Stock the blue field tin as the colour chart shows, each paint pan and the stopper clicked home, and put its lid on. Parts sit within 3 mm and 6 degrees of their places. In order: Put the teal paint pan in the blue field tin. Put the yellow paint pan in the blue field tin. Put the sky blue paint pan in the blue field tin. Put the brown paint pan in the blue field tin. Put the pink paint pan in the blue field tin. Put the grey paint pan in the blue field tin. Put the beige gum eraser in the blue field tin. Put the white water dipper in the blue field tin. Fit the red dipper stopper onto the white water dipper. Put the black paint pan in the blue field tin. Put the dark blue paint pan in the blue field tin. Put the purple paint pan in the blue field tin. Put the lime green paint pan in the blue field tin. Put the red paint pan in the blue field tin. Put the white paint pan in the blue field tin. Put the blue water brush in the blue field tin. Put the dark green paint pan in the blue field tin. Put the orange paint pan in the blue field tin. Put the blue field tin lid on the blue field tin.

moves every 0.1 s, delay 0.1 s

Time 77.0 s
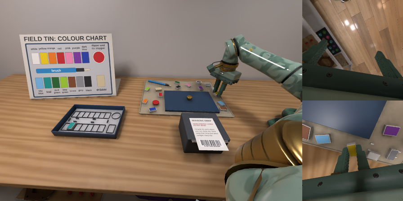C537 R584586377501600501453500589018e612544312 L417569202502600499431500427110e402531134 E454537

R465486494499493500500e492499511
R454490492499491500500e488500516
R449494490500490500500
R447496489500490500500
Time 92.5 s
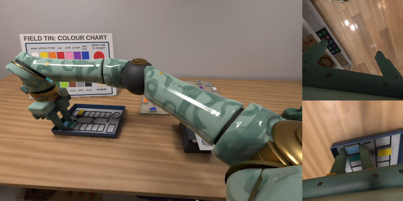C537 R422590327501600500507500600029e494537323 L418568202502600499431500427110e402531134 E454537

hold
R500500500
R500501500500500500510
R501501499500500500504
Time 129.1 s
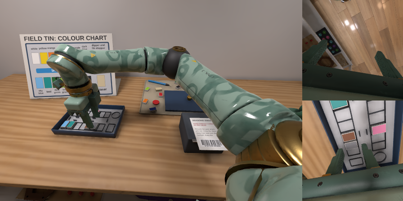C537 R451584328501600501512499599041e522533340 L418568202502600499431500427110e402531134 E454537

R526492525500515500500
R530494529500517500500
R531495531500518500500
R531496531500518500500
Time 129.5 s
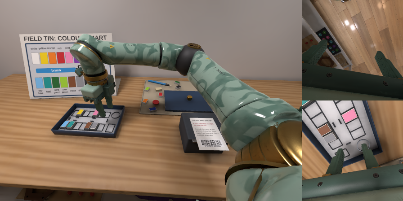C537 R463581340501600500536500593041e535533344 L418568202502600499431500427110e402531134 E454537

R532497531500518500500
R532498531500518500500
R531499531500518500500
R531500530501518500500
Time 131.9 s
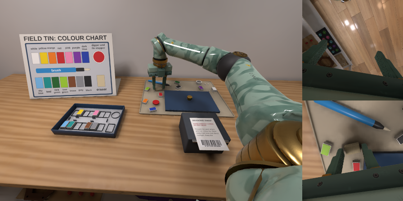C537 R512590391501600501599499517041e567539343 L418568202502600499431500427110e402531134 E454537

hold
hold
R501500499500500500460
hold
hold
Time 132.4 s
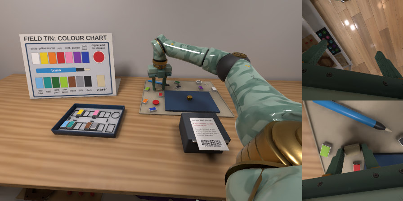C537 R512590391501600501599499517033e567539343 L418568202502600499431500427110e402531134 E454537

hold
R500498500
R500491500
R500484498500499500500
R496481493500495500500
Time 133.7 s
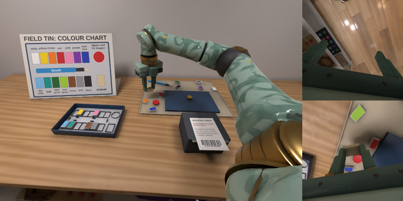C537 R497579370501600501582499557033e563535344 L418568202502600498431500427110e402531134 E454537

R477498467500482500500
R477498468499482500500
R477498468499482500500
R477499468500483500500
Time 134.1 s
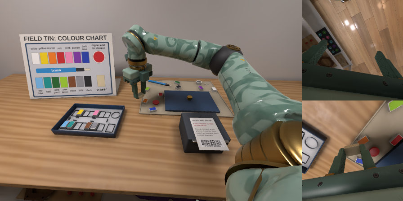C537 R487579356501600501564499577033e557534344 L418568202502600498431500427110e402531134 E454537

R477500468500483500500
R477501468499482500500
R477501469499482500500
R478502469500482501500
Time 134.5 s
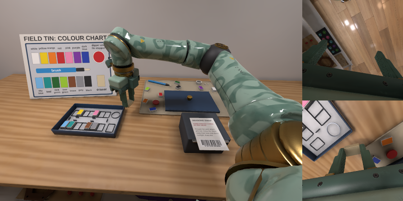C537 R477579343501600501541499591033e547533345 L418568202502600498431500427110e402531134 E454537

R478503469500483501500
R478504470500483500500
R480505473500484500500
R486506479499488500500
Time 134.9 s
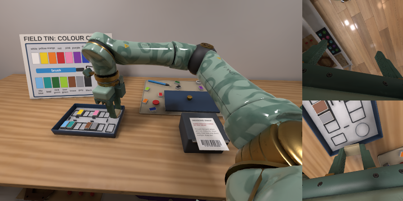C537 R467581330501600501517499599033e536533344 L418568202502600498431500427110e402531134 E454537

R492506487499493500500
R497504494500497501500
hold
R501499500500500500500
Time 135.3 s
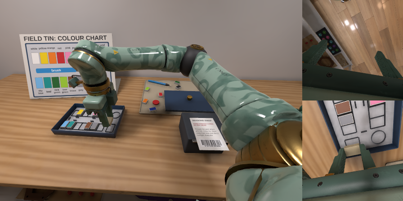C537 R464583325500600501507499600033e534534344 L418568202502600499431500427110e402531134 E454537

hold
R500500500
hold
hold
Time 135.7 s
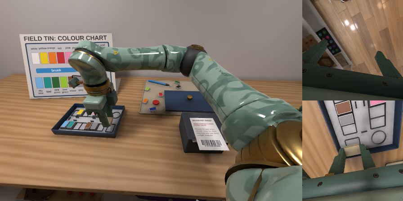C537 R464583325501600501507499600033e534534344 L418568202502600499431500427110e402531134 E454537

R499508500500500501500
R499516501
R499516501
R500510500
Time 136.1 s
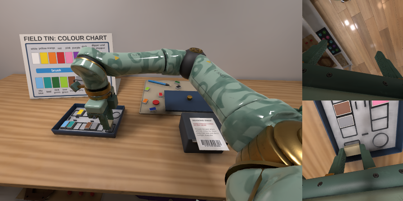C537 R463588325500600500507500600033e534537344 L418568202502600499431500427110e402531134 E454537

R501506499
R502504499
R501503500
R500502500
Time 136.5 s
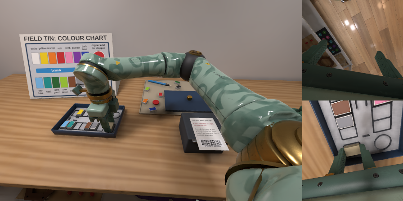C537 R464590325500600501507499600033e534538344 L418568202502600499431500427110e402531134 E454537

hold
hold
R500501499500500500510
R500501499500500500506
hold
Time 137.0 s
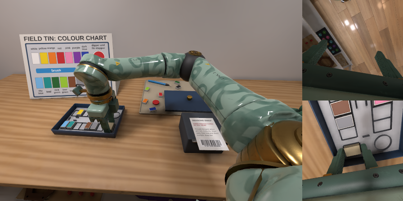C537 R464591325500600500507500600043e534539344 L418568202502600499431500427110e402531134 E454537

R501499500
R501494500
R501486500
R503482502
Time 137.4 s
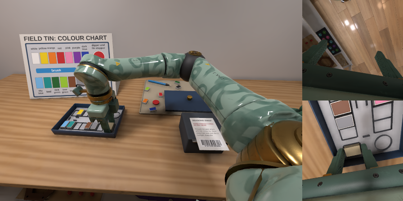C537 R464589325500600500507500600039e534537344 L418568202502600499431500427110e402531134 E454537

R508484506
R518488513
R530491522
R538493528
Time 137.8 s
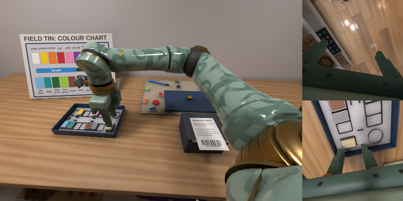C537 R469583329500600500507500600039e543534345 L418568202502600499431500427110e402531134 E454537

R543495531
R544496532
R544497534
R544497534
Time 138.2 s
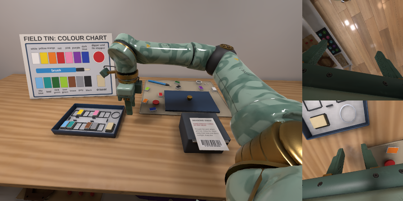C537 R487581343499600500507500600039e562534344 L418568202502600499431500427110e402531134 E454537

R545498533
R545498533
R545499534
R544499534501500499500
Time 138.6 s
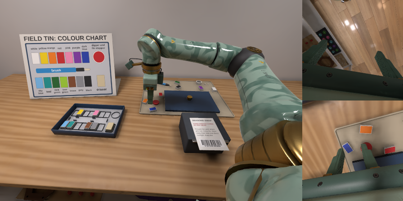C537 R506581357499600500507501600039e578535339 L418568202502600499431500427110e402531134 E454537

R545499534
R545499534
R544500534
R544500534
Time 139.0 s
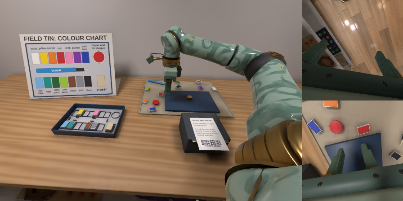C537 R525580372499600500507500600039e588537334 L418568202502600499431500427110e402531134 E454537

R544500534
R544501534
R545501535501500499500
R544502535
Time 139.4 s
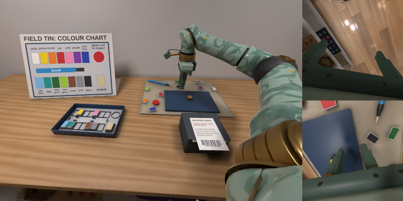C537 R544581387500600499507501600039e591538332 L418568202502600499431500427110e402531134 E454537

R544502534
R543503533
R541504532
R535505528
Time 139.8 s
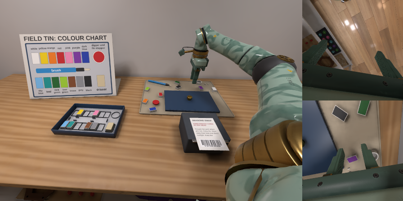C537 R563582401500600499507501600039e588538334 L418568202502600499431500427110e402531134 E454537

R524505520
R514504511
R506501505
hold
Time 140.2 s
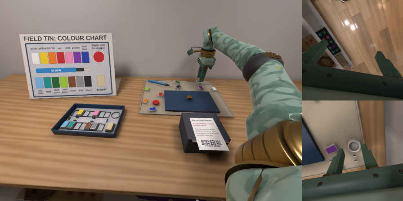C537 R573584408500600500507500600039e584537337 L418568202502600499431500427110e402531134 E454537

hold
hold
R500500500
R500501500
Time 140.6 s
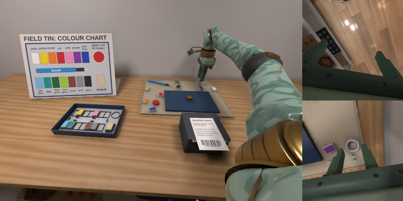C537 R572584408501600500507500600039e584537337 L418568202502600499431500427110e402531134 E454537

R499507500
R499514500500500499500
R500514500
R500510500
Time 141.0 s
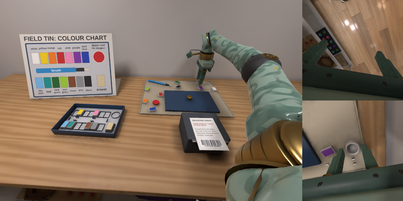C537 R572589408502600500507500600039e584539337 L418568202502600499431500427110e402531134 E454537

R500505499
hold
hold
R500499500500500500461
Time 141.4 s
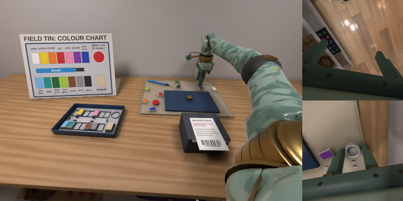C537 R572590408502600500507500600039e584539337 L418568202502600499431500427110e402531134 E454537

hold
hold
hold
R500498500
R500491500
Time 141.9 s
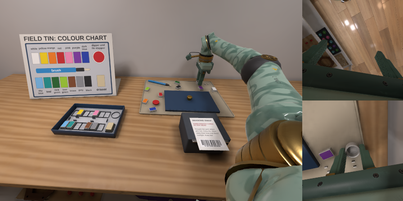C537 R572590408502600500507500600031e584539337 L418568202502600499431500427110e402531134 E454537

R499484498
R493483494
R483485488
R470487481
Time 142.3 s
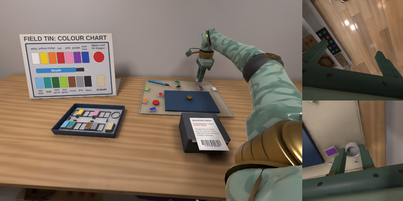C537 R568584406502600501507499600031e585538336 L418568202502600499431500427110e402531134 E454537

R461489475
R456491472e507497497
R454494471
R453495470
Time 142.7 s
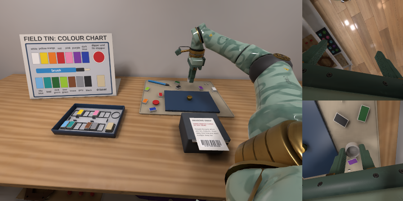C537 R550580395502600501507499600031e588537334 L417568202502600498431500427110e402531134 E454537

R452496470
R452497470
R453498470
R453498470
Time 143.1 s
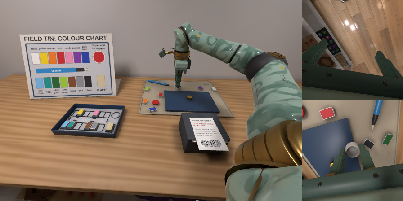C537 R530579382502600501507499600031e584537336 L417568202502600498431500427110e402531134 E454537

R453498470
R453499470
R453500471e474494510
R452500471
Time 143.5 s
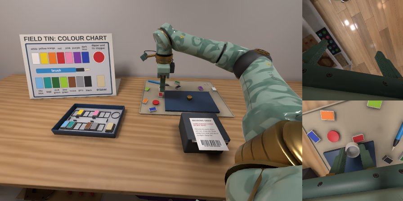C537 R510579370502600501507499600031e574535340 L417568202502600498431500427110e402531134 E454537

R453500471
R453500470
R453501470499500501500
R453502471
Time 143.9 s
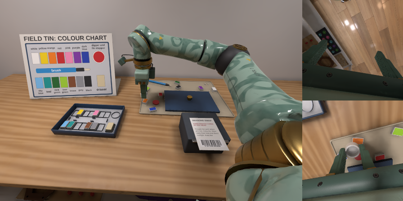C537 R489579357502600501507499600031e559534344 L418568202502600498431500427110e402531134 E454537

R454503471
R455504472
R458505474
R469506481
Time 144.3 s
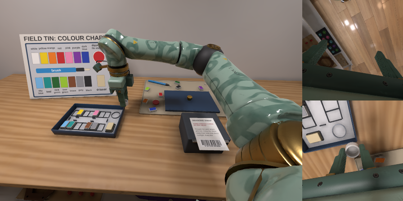C537 R470581346502600500507500600031e542534345 L418568202502600498431500427110e402531134 E454537

R480506488
R491504494
hold
hold
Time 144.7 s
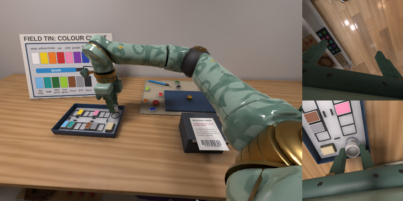C537 R465583342501600500507500600031e536535344 L418568202502600499431500427110e402531134 E454537

hold
R500508500
R500516500
R500515500
R501510500
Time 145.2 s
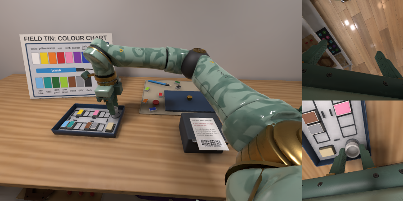C537 R465588342501600500507500600031e537538344 L418568202502600499431500427110e402531134 E454537

R502506500
R502504500
R501503500
R500502500
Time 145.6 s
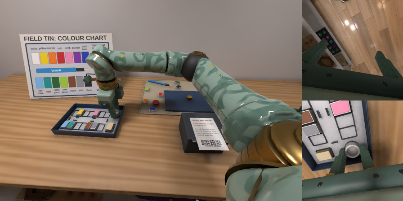C537 R465590342501600500507500600031e537539344 L418568202502600499431500427110e402531134 E454537

hold
hold
hold
R500500500500500500510
R500500500500500500506
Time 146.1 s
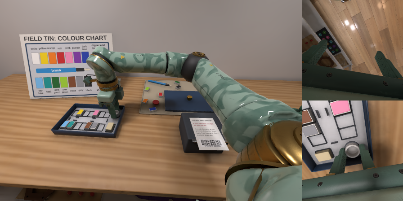C537 R465590342501600500507500600031e537539345 L418568202502600499431500427110e402531134 E454537

hold
hold
R500494499
R500487499
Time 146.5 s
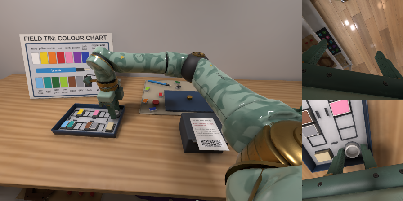C537 R465590342502600500507500600037e537539344 L418568202502600499431500427110e402531134 E454537

R503482501500499500503
R509482503
R518485508
R531488513
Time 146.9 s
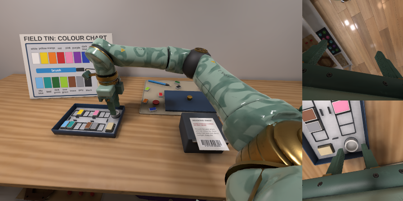C537 R467583343501600500506500600040e540535345 L418568202502600499431500427110e402531134 E454537

R540492518
R544495520
R546498521
R547500521
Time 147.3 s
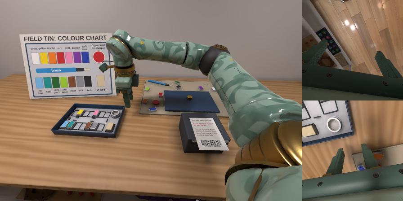C537 R484580351501600500506500600040e558534344 L418568202502600499431500427110e402531134 E454537

R546502520
R543504519
R535507515
R524508511501501500500
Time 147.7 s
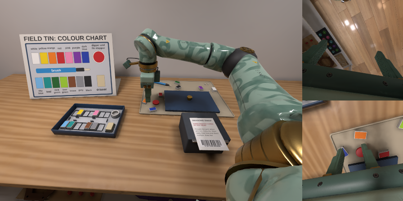C537 R503582360501600500506500600040e574536341 L418568202502600499431500427110e402531134 E454537

R513506506
hold
hold
R500500499
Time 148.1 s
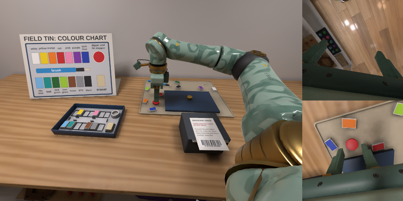C537 R508584362501600500507500600040e577537340 L418568202502600499431500427110e402531134 E454537

hold
R500504500
R499510499
R499513499
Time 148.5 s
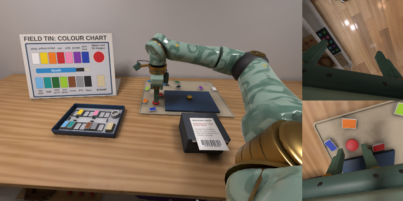C537 R508586362501600500507500600040e576538340 L418568202502600499431500427110e402531134 E454537

R500512499
R500508500
hold
hold
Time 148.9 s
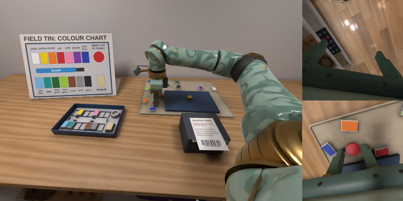C537 R508590362501600500507500600040e577539340 L418568202502600499431500427110e402531134 E454537

R500499499500500500460
hold
hold
hold
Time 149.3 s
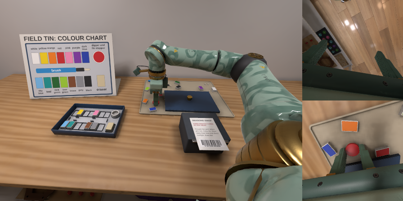C537 R508590362501600500507500600030e576539340 L418568202502600499431500427110e402531134 E454537

R501498500
R501491500
R499484499
R493481496
R486481493
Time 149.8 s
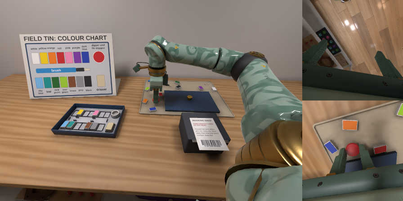C537 R506585361501600500507500600030e575537340 L418568202502600499431500427110e402531134 E454537

R474483488
R463486483
R457491479
R456495479
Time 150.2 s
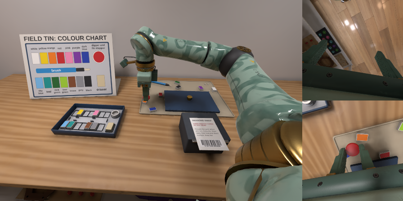C537 R492579355502600500507499600030e563534344 L418568202502600498431500427110e402531134 E454537

R456498479
R456500479499499501500
R458503480
R463506482
